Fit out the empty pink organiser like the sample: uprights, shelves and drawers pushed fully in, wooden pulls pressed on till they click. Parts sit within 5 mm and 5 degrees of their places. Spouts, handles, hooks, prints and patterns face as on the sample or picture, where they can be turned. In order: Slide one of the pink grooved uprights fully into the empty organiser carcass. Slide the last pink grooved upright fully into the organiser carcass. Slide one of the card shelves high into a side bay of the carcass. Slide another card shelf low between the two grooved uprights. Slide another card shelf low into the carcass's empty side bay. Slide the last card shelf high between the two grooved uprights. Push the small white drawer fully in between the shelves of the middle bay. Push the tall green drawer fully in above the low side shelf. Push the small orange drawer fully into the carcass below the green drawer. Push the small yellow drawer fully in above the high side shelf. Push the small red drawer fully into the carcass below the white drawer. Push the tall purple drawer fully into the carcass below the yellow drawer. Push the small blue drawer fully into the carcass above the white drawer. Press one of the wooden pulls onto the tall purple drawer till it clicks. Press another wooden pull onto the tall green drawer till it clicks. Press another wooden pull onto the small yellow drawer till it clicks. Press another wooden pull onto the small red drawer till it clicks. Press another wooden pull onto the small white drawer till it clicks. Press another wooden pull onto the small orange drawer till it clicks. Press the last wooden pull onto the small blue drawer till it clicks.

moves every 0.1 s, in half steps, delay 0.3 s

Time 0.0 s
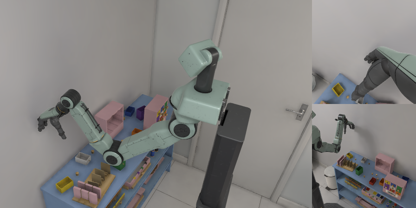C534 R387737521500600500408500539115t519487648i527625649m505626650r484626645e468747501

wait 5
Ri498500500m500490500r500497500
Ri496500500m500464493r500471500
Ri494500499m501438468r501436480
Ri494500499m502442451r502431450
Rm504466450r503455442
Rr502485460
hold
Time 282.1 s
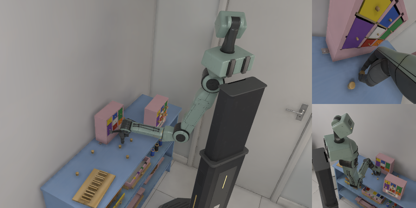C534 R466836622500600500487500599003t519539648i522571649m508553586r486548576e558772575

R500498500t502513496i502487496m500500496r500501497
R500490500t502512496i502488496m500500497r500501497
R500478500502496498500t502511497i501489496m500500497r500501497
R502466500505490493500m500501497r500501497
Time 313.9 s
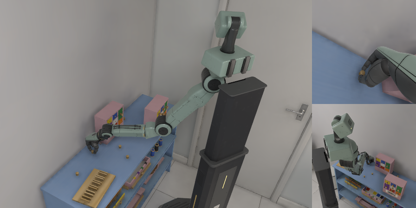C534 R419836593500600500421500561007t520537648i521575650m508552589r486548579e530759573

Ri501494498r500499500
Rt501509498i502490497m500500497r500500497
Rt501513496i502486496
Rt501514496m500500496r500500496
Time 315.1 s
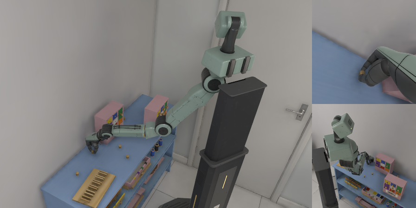C534 R419836593500600500421500561004t519539648i522571651m508553580r486550572e530759573

R513460506509484491500i501493498m500501498
R519466509514476490500r500501498
R521474511516470486500m500501499r500501499
R521480511516470486500
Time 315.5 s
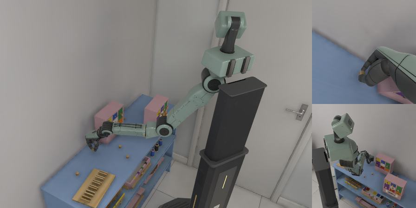C534 R421829594503600504416500555005t519538649i521571650m508553577r486551568e532760573

R521484511516470486500
R523486511516470484500
R521484509516470486500
R521486509516470486500
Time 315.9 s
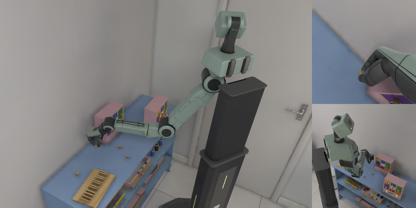C534 R426824597510598518406503535005t519538649i521571650m508554576r486552567e536762574

R521488509518472484500
R521488509518472484500
R519488507516470486500
R519490507516472486500
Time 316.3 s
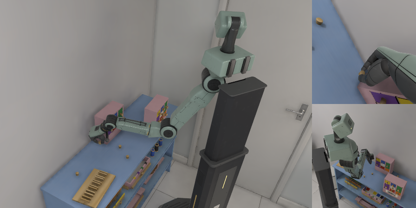C534 R431821600515593534402511514005t519538649i521571650m508554576r486552567e538764574

R521490507518472484500
R521490505518472484500
R520490505518472484500
R518490505518472484500
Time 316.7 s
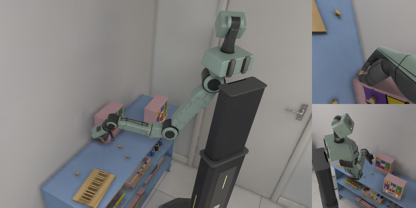C534 R436818602516586549403522493005t519538649i521571650m508554576r486552567e541765573

R520492505518474484500
R520492503520474485500
R518492503520474485500
R516492500520474485500
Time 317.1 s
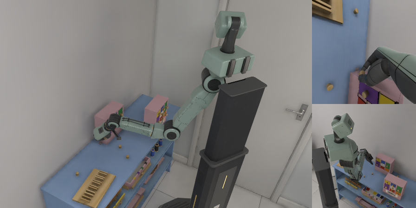C534 R440816604513576564409535477005t519538649i521571650m508554576r486552567e543766573

R514492502520474485500
R514492502520474485500
R514492504522474485500
R514492504522474485500
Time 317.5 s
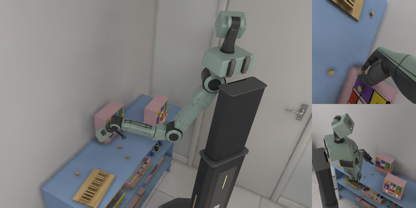C534 R443813605506564577420549466005t519538649i521571650m508554576r486552567e546768571

R512492504520474485500
R511492506521476483500
R511494508523476483500
R509494505522476485500
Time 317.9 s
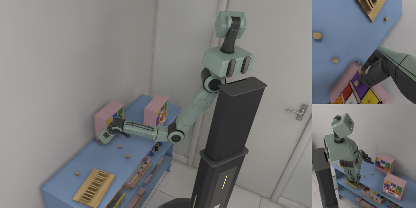C534 R445811606496550587434564460005t519538649i521571650m508554576r486552567e549769570

R511492506522476485500
R513492506522476485500
R513492506523476483500
R511492506523476483500
